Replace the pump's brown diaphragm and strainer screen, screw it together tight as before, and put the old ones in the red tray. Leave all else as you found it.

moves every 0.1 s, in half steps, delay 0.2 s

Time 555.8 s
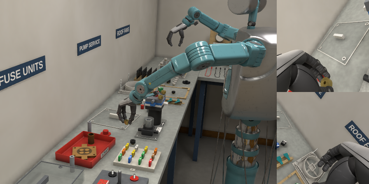C519 R561591759500600500400500500036t514521624i524572625m506573625e647573784 L492654599500600500579500439016t515470624i524439625m506438625e559564554

L512478515500468500500t500490498i499505499e509498486
L509476516500468500500t500488497m500507498e510506482
L511472518500464500500t501486496i499507498m500508497e507514486
L518464527500450500500e503520491
L524456534500434500500e494518506
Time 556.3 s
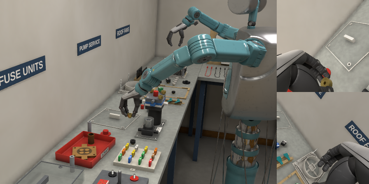C519 R561591759500600500400500500036t514521624i524572625m506573625e647572784 L495647603501600500593499462016t515470624i524440625m506438626e561559552

L528454537500426500500i499506498
L527458539500424500500
L527462539500424500500
L529466538500424500500
L531468538500424500500e470484583
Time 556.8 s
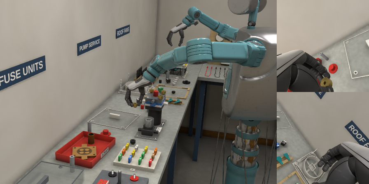C519 R561591759500600500400500500036t514521624i524572625m506573625e647572784 L501637612500600501598500519016t515470624i524440625m506438626e558561556

L529470539499424497500e474482588
L529472539499424497500e478480594
L531476540501422498500
L529480539500422500500
L527482539498426499500e494500580
